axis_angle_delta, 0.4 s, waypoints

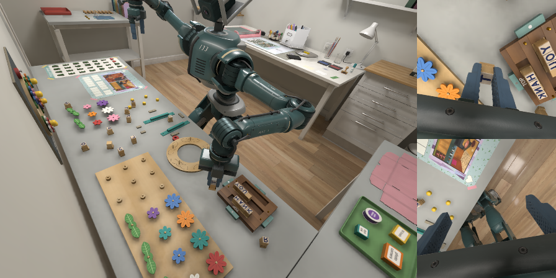R 331 -331 282, 0 -1 -100, -51 -86 1, 110. L 284 567 86, 1 1 -100, -83 55 -1, 17. Base. Camera 517 865 598, -40 -64 -66, -90 42 13

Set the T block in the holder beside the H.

right position: 0.0 0.0 0.0
left position: -5.1 2.9 -0.1; rotation: -0.02 0.00 1.00 41.7; gripper: 1.0
base: 0.0 0.0 0.0
